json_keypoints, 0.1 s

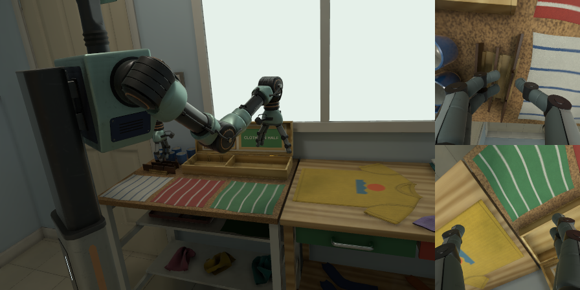R 607 -129 205, 0 0 -100, 0 100 0, 126, tips 0 -75 146, 12 74 147, -12 74 147. L 419 456 88, 0 0 -100, -86 -51 0, 22, tips 0 20 146, 12 -19 146, -12 -19 146. Base. Camera -257 -913 599, 57 76 -30, 77 -62 -10
{"right": {"points": [607.5, -129.0, 325.2, 607.3, -202.2, 205.3, 607.3, -56.1, 205.1], "thumb": [0.0, -74.9, 145.6], "index": [11.5, 73.6, 146.7], "middle": [-11.5, 73.6, 146.7]}, "left": {"points": [418.4, 456.3, 208.0, 400.4, 445.6, 88.0, 436.6, 467.0, 88.0], "thumb": [0.0, 20.4, 145.7], "index": [11.5, -18.9, 146.5], "middle": [-11.5, -18.9, 146.5]}, "base": [0.0, 0.0, 0.000]}

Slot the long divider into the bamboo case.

{"right": {"points": [607.4, -129.4, 325.2, 607.3, -202.5, 205.2, 607.3, -56.4, 205.1]}, "left": {"points": [403.6, 475.7, 204.0, 384.5, 466.8, 84.1, 422.4, 484.3, 84.0], "thumb": [0.0, 19.8, 145.3], "index": [11.5, -19.0, 146.4], "middle": [-11.5, -19.0, 146.4]}, "base": [0.0, -0.1, 0.000]}
